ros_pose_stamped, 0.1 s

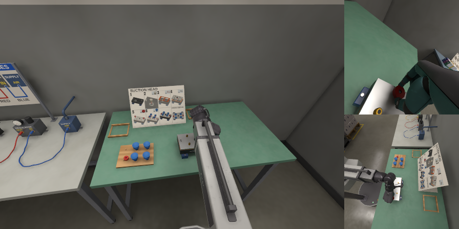R 602 -142 949, 0 0 -100, -14 -99 0, 6, tips 9 26 121, 16 61 122, 7 32 73, -8 28 66, -17 30 58. Base. Camera 40 163 1612, 77 -7 -63, -9 -100 0
pose: {position: {x: 0.6024, y: -0.1420, z: 0.9488}, orientation: {x: -0.998, y: 0.069, z: -0.001, w: 0.001}}
gripper: {position: 0.0056}
thumb: {thumb_x: 0.0088, thumb_y: 0.0258, thumb_z: 0.1212}
index: {index_x: 0.0162, index_y: 0.0613, index_z: 0.1220}
middle: {middle_x: 0.0068, middle_y: 0.0315, middle_z: 0.0731}
ring: {ring_x: -0.0078, ring_y: 0.0282, ring_z: 0.0663}
little: {little_x: -0.0169, little_y: 0.0301, little_z: 0.0579}
base: {forward: 0.0000, left: 0.0000, turn_left: 0.000}

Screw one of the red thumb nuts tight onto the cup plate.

pose: {position: {x: 0.6010, y: -0.1422, z: 0.9488}, orientation: {x: -0.988, y: 0.156, z: -0.002, w: 0.000}}
gripper: {position: 0.0000}
thumb: {thumb_x: 0.0192, thumb_y: 0.0571, thumb_z: 0.1079}
index: {index_x: 0.0206, index_y: 0.0366, index_z: 0.1124}
middle: {middle_x: 0.0068, middle_y: 0.0317, middle_z: 0.0710}
ring: {ring_x: -0.0078, ring_y: 0.0285, ring_z: 0.0639}
little: {little_x: -0.0168, little_y: 0.0311, little_z: 0.0572}
